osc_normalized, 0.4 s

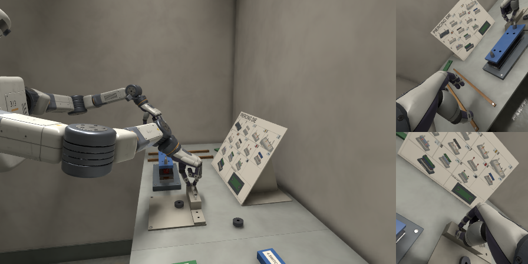R 660 -116 842, 5 -1 -100, 99 -14 5, 0, tips 15 36 124, 16 58 125, 6 44 68, -10 40 60, -21 40 55. L 594 359 943, 0 0 -100, -88 48 0, 65, tips 15 -7 124, 23 -86 126, 7 -86 125, -10 -40 66, -21 -39 59. Base. Camera 431 -903 1209, 30 93 -22, 95 -31 0

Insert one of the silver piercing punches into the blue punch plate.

[-0.001, 0.000, 0.103, 0.000, 0.000, 0.000, 0.99, 0.000, 0.000, 0.000, 0.000, 0.000, 0.000, 0.001, 0.001, -0.018, 0.000, 0.006, -0.007, -0.003, -0.001, -0.010, 0.000, 0.000, 0.000, 0.000, 0.000, 0.000, -0.34, 0.000, 0.000, 0.000, 0.000, 0.000, 0.000, 0.000, 0.000, 0.000, 0.000, 0.000, 0.000, 0.000, 0.000, 0.000, 0.000, 0.000, 0.000]
